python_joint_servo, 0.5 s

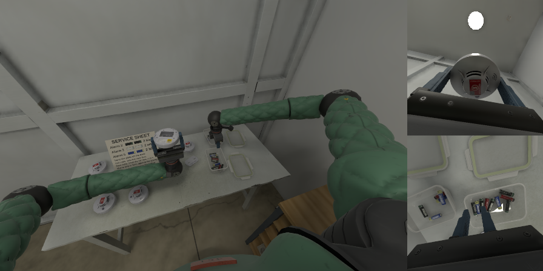R joints 84 53 -106 110 76 -78 -24, 702 -292 118, -1 -12 -99, -100 10 0, 26. L joints 58 30 -96 110 -124 -100 -84, 568 -2 378, 0 -1 100, 0 -100 -1, 99. Torso joints 753. Base. Head -17 42. Camera 144 -27 758, 70 -22 -68, -29 -96 0
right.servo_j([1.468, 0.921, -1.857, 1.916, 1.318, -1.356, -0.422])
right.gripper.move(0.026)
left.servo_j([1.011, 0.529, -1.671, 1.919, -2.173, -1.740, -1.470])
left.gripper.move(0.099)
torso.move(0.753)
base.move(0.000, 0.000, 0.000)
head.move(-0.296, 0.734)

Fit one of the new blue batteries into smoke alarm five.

right.servo_j([1.479, 0.928, -1.800, 1.685, 1.454, -1.283, -0.679])
left.servo_j([1.011, 0.530, -1.671, 1.921, -2.174, -1.741, -1.471])
left.gripper.move(0.089)
head.move(-0.294, 0.733)
